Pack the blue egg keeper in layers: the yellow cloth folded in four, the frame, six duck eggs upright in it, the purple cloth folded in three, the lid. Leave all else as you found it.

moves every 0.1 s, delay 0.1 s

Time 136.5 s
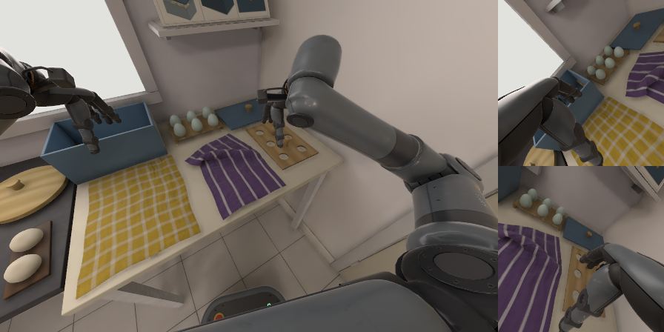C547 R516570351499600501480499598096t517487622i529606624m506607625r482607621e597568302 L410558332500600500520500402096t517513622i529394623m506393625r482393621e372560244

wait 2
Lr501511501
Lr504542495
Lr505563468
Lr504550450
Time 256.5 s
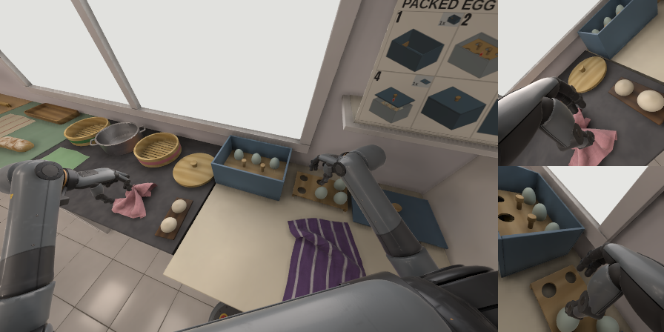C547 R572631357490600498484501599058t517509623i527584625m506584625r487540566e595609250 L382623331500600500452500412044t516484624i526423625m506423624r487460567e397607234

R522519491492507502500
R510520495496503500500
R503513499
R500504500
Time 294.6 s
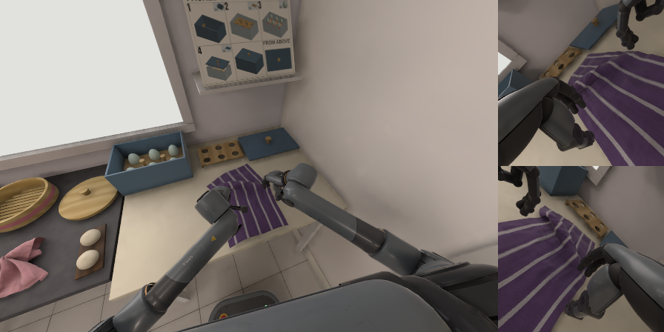C547 R523647349500600500446500584059t517509624i527584624m506585625r487540567e597604264 L474648332500600500507500400044t516484624i526423625m506423624r487460567e425621236

R499526501t500505500m500495500 L502526495e496500493
R499528500t500504500i500496500m500495500 L500528498
R500523499t500504500 L499523500
R499515499t500501499i500499500m500499499 L500516500
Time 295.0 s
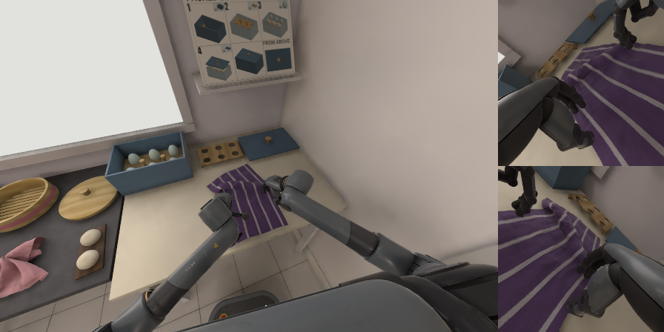C547 R523658350500600500446500584049t517513624i526578624m506579625r487540567e595607263 L475658330500600500507500400044t516484624i526423625m506423624r487460567e424621233

R500511500t500505499i500497500m500497499r500500499 L501511500
R500509500t500501500i500499500m500499500r500500501 L500509499
R500506500t500505500i500498500m500497500r500500499 L500505499
Rt500499500i500501500m500502500r500500501
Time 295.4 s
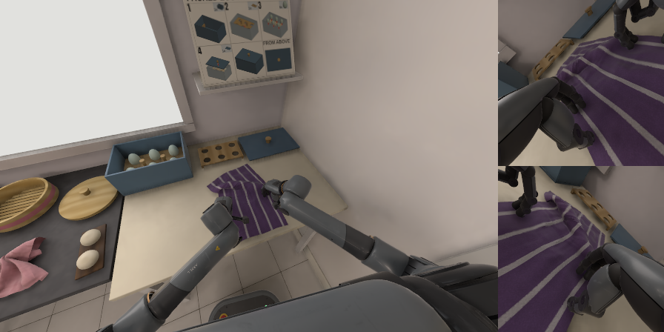C547 R523663350500600500446500584042t517517623i526576624m506575624r487540567e593608262 L475663331500600500507500400044t516484623i526423625m506423624r487460567e424621233

Rt500499500
Rm500503501 Lt501500500
Ri500502501
Rt500502501i500499501m500499501 Lt501498500i500503500m500502500
Rt500504500i500496500m500496500 L500505500t501495500i500505500m500505500
Rt500505500i500495500m500495500
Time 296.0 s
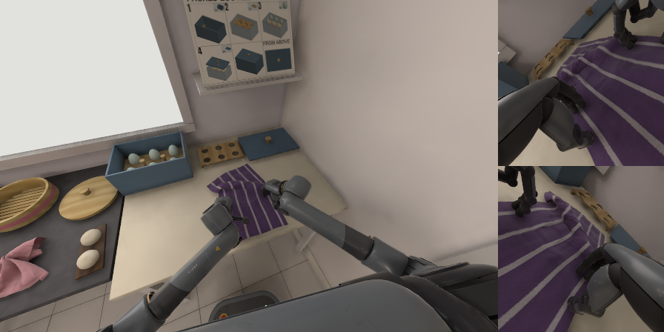C547 R523663351500600501446499584042t517517623i526576625m506576624r487540567e593608262 L475663331500600501507501400043t516483623i526424625m506423624r487460567e424621233

R500504499499500500500t500505500i499494500m500495500 L500505501499500500500i500505500m500504500
Rm500496500 Li500505500m500504500
R500504499500500500500t500504500i499494500m500495500 Lt500496500i500505500m500504500
Rt500505500i499494500m500495500 L500505500t500496500i500505500m500504500
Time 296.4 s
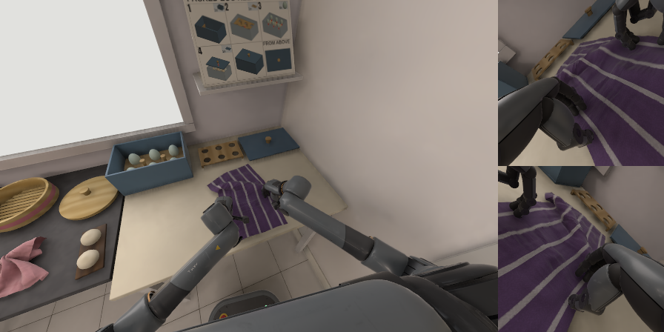C547 R523663350500600501446499584032t517521624i526570625m506570624r487540567e593608262 L476663331500600500507500400034t516480623i526430625m506430624r487460567e425621233

R499505500i499494500m500495500 Lt500495500i500505500m500504500
R499505500t501506500i499494500m500495500 L500505500i500505500m500504500
Rt501506500i499493500m500495500 Lt501495500i499506500m500504500
Rt501506499i499493499m500495500 Lt501495500i499506500m500504500
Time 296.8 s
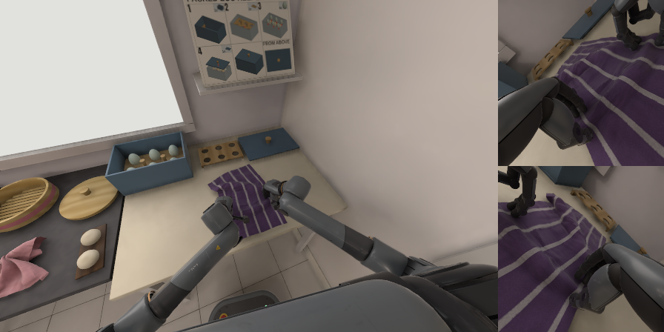C547 R522663350500600501446499584022t516525624i525563625m506563624r487540567e593608262 L476663331500600500507500400027t516478624i525435625m506435624r487460567e425621234

R500505499t501506500i499493499m500495500 L500505500t501495500i499506500m500504500
Rt500506500i499493499m500495500 Lt501494500i499507499m500504500
R500505500m500495500 L500506500i499507499m500504500
R499505500t501507500i500495500m500495500 Lt501494500i499506500m500504501
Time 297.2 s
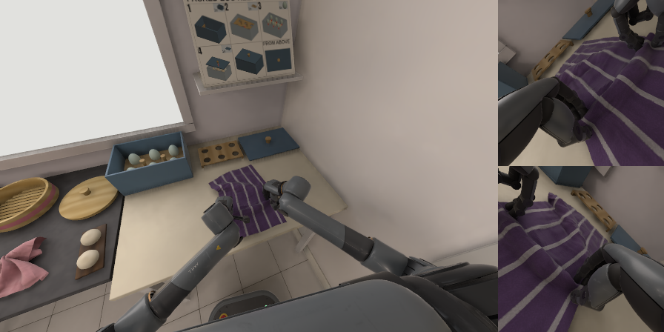C547 R522663350500600501446499584010t516530624i524555625m506557625r487540567e593608262 L476663331500600500507500400016t516473624i525442625m506440624r487460567e425621234

Rt501502499i500496500m500495500 Lt501494500i500505500m500504500
Ri500495500m500494500 Lt501498500i499506500m500505500
Rt501505499m500498499 Li499507499m500506500
Rt501511498i500498499m500497498r500500499 Li499507498m500505500
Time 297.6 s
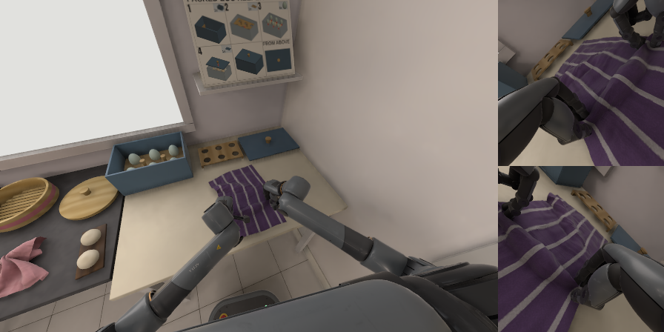C547 R522663350500600501446499584007t516529624i524550625m506554625r487540567e593608262 L476663331500600500507500400010t516472624i524447626m506445625r487460567e425621234

Rt502516496i500497498m500496497r500500497 Lm500506500
Rt502519495i500496497m500493496 Lt501495499i500502499m500501499
Rr500500497 Lt501490498i500502499m500502498r500500499
Rm500493497r500500497 Lt502486496i500505498m500503497r500500497
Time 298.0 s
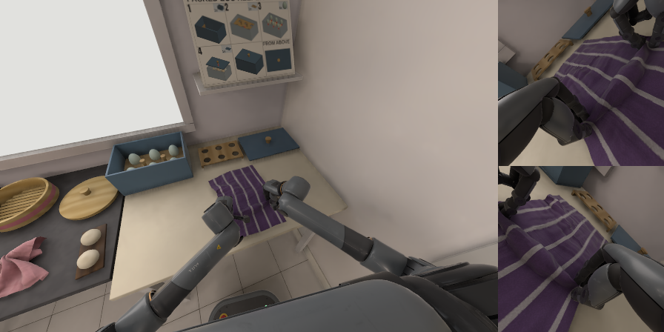C547 R522663350500600501446499584003t516532624i524549624m506554624r487540565e593608262 L476663331500600500507500400004t516472624i524451624m506450625r487460567e425621234

Rr500500497 Lt502485496i499506498m500505498
Rr500500497 L499505501r500500497
Rr500500497 Lr500500497
Lt502486496i499507497r500500497
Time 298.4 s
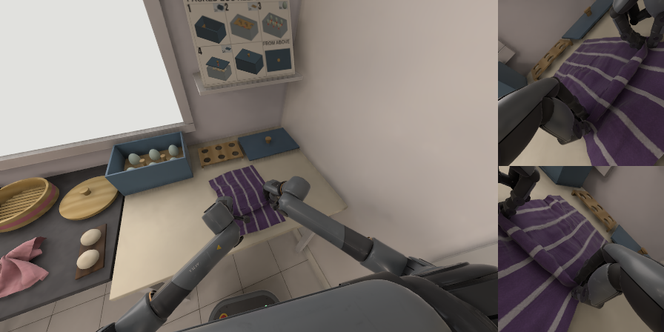C547 R522663350500600501446499584001t517534624i524550624m506552624r487540561e593608262 L476663331500600500507500400000t516468623i524452624m506452623r487460563e425621234

Rr500501497 Lm500504498r500500497
R500501502 L498501502r500500497
R499492504 L497492506
R497481507r500501499 L496481511r500499498
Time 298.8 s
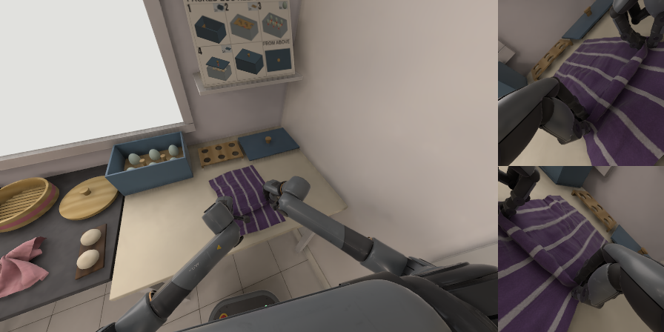C547 R522663350500600501446499584001t517534624i524551624m506552624r487541558e593608262 L476663331500600500507500400000t516467623i524452624m506452623r487460560e425621234

R495473509 L495474513
R494470511r500501499 L494471514r500499499
R493469515499500500500 L493468518r500499499
R491466521 L491466523r500499499
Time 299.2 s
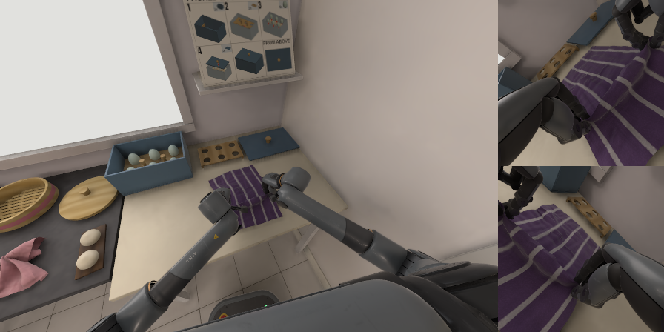C547 R520653353500600501446499584001t517534624i524551624m506552624r486542557e593607266 L474653336500600500507500400000t517467623i524452624m506452623r487459558e425621238

R488464527 L488464528r500499499e497491529
R487464529 L487463530
R486463530 L486463530
R486462530 L486463530
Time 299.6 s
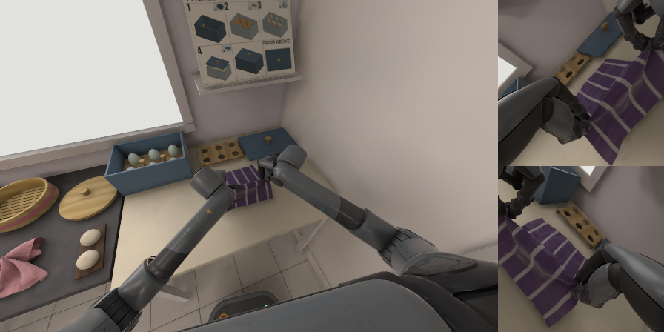C547 R515636365500600500446500584001t517534624i524551624m506552624r486543556e588603282 L469636349500600500507500400000t517467623i524452624m506452623r486457556e425616253

R486462530 L486462530
R487463530 L487463530
R487463530 L487463530
R486463530 L487463530501500500500
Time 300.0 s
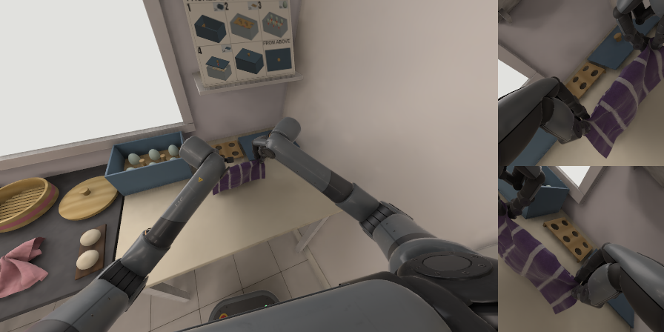C547 R509619378500600500446500584001t517534624i524551624m506552624r486543556e579596296 L463620362500600499507499400000t517467623i524452624m506452623r486457556e425608267

R486462530501500499500 L486462530
R486462530 L486463530
R486463530 L487463530
R488466528 L488466527
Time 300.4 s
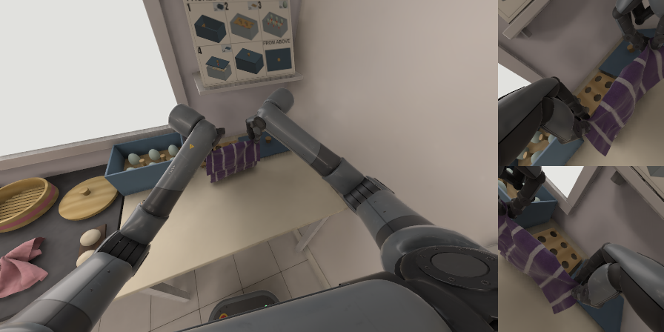C547 R504605390500600500446500584001t517534624i524551624m506552624r486543556e572589306 L458606373500600500507500400000t517467623i524452624m506452623r486457556e426600277

R490473522 L490472522
R494481514 L493481515
R497491506 L497491506
hold
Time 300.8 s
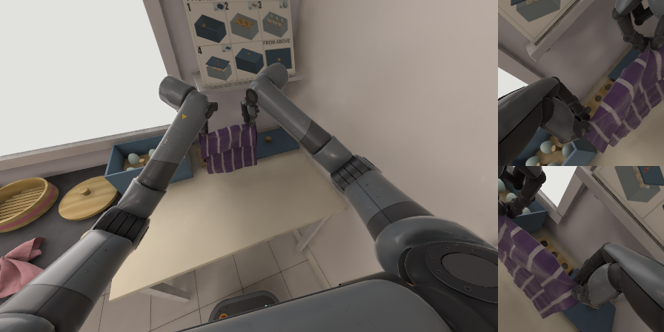C547 R499593399500600500446500584001t517534624i524551624m506552624r486543556e564579314 L454594383500600500507500400000t517467623i524452624m506452623r486457556e427590285

hold
L500500500
hold
hold
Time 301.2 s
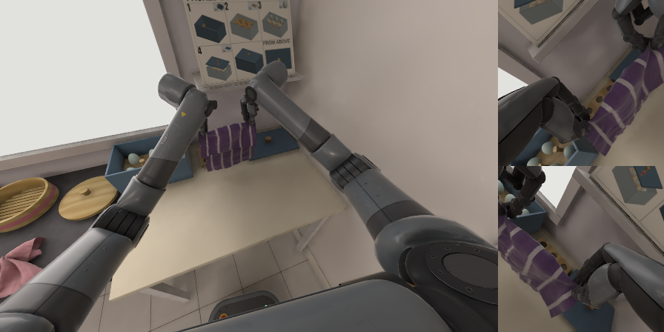C547 R499593400500600500446500584001t517534624i524551624m506552624r486543556e563579314 L454593383500600500507500400000t517467623i524452624m506452623r486457556e427590286

hold
R500500500
hold
hold
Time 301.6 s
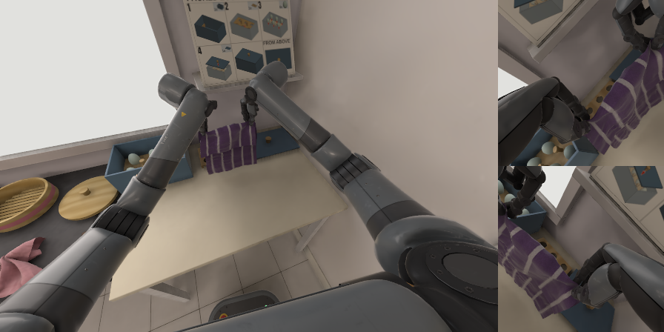C547 R499593400500600500446500584001t517534624i524551624m506552624r486543556e563579314 L454593383500600500507500400000t517467623i524452624m506452623r486457556e427590286

hold
hold
hold
hold
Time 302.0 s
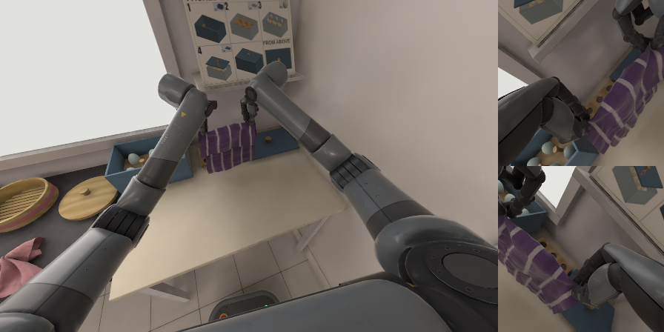C547 R499593400500600500446500584001t517534624i524551624m506552624r486543556e563579314 L454594383500600500507500400000t517467623i524452624m506452623r486457556e427590286

hold
hold
hold
hold
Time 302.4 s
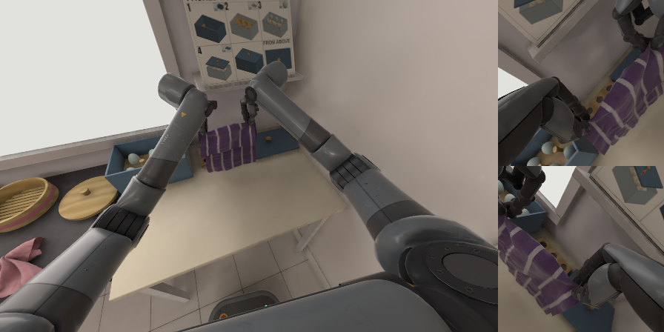C547 R499593400500600500446500584001t517534624i524551624m506552624r486543556e563579314 L454594383500600500507500400000t517467623i524452624m506452623r486457556e427590286

hold
hold
R503505490 L503504490
R506510481 L506509481
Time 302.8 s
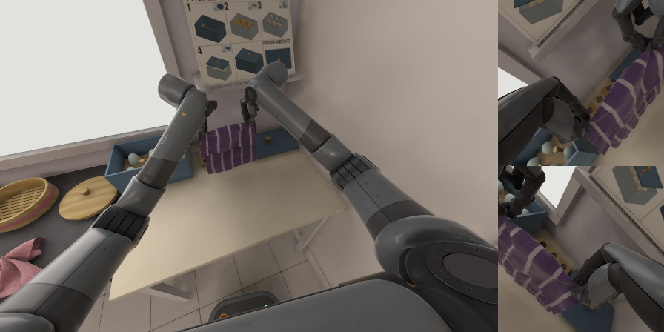C547 R499593399500600500446500584001t517534624i524551624m506552624r486543556e565580313 L454594383500600500507500400000t517467623i524452624m506452623r486457556e426591285

R508513476 L508514475e495518485
R509514474 L509515474
R509518473499500500500 L508518473
R509520474 L509520473499500500500
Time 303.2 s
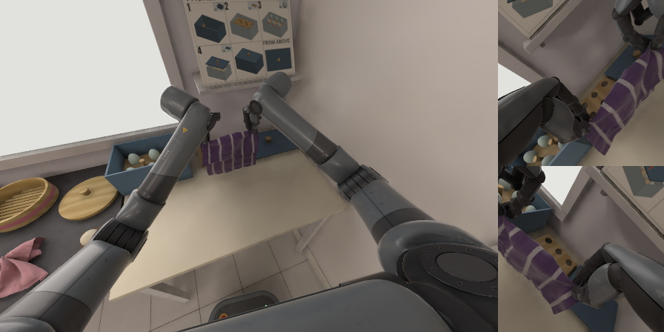C547 R502599389500600501446499584001t517534624i524551624m506552624r486543556e572588307 L457600373500600501507501400000t517467623i524452624m506452623r486457556e425599277

R509523474 L509523474
R509524473e520514479 L509524474
R509525473 L508525473
R509526474 L508526473
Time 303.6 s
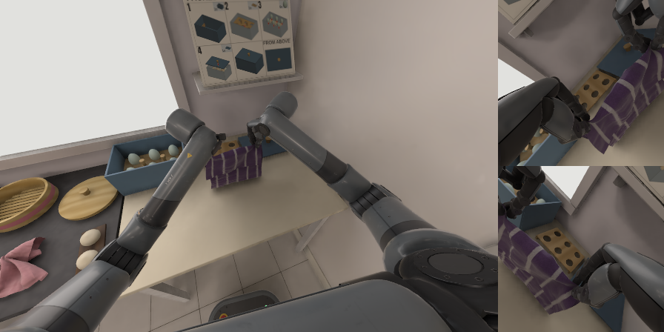C547 R506609378500600500446500584001t517534624i524551624m506552624r486543556e580594297 L461610361500600500507500400000t517467623i524452624m506452623r486457556e424608267

R508526474 L509527474
R509526475 L508526475
R509526475 L508526475
R508526475 L508526475
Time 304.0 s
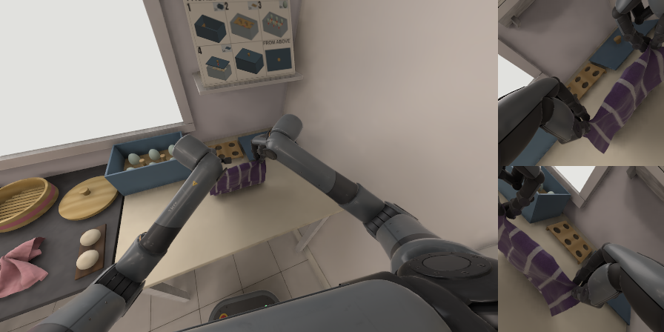C547 R510619368500600500446500584001t517534624i524551624m506552624r486543556e585599289 L464620351500600500507500400000t517467623i524452624m506452623r486457556e424613258

R507524477 L508524477
R506522483 L506521483
R501518498 L500518498
R495516513 L495516513
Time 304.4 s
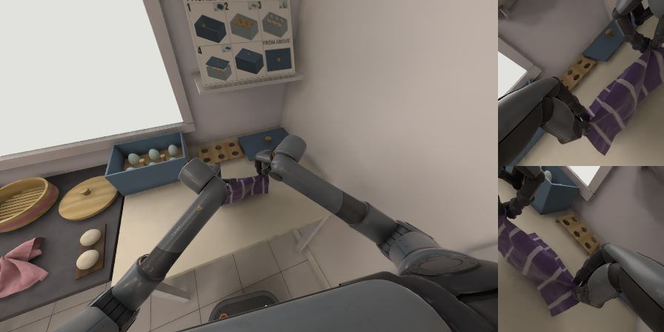C547 R513630359500600500446500584001t517534624i524551624m506552624r486543556e590603280 L467631342500600500507500400000t517467623i524452624m506452623r486457556e423618248

R492517522 L492517522
R492518524 L492519524
R492519523 L492520524
R492521522 L492521523e497495511
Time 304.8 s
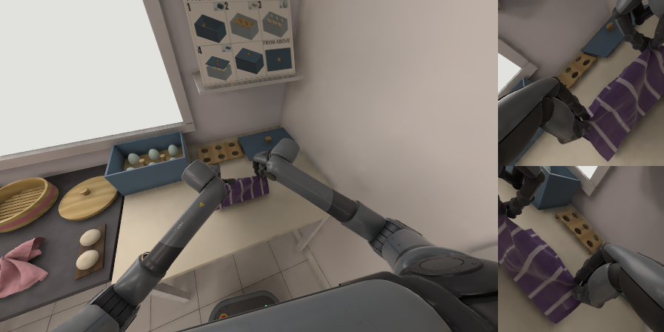C547 R510637366500600499446501584001t517534624i524551624m506552624r486543556e586604283 L465637349500600500507500400000t517467623i524452624m506452623r486457556e423616250

R492522522 L492522522
R492523522 L492523522
R492524522 L493523522
R492523521 L493523521
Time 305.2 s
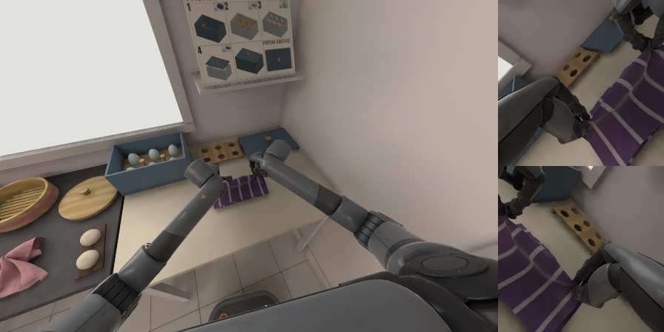C547 R507648377500600499446501584001t517534624i524551624m506552624r486543556e576604289 L461648360500600499507499400000t517467623i524452624m506452623r486457556e424614257

R493522519 L494522519
R494520517 L494520517
R495518515 L495518515
R496515513 L496515513
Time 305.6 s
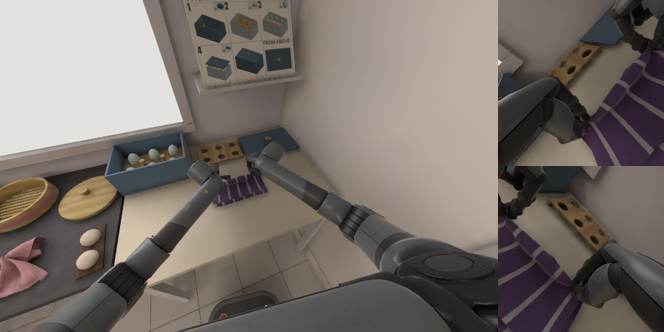C547 R504657385500600499446501584001t517534624i524551624m506552624r486543556e569604294 L458657369500600499507499400000t517467623i524452624m506452623r486457556e426612261

R498509507 L498510507
L499503502
hold
hold
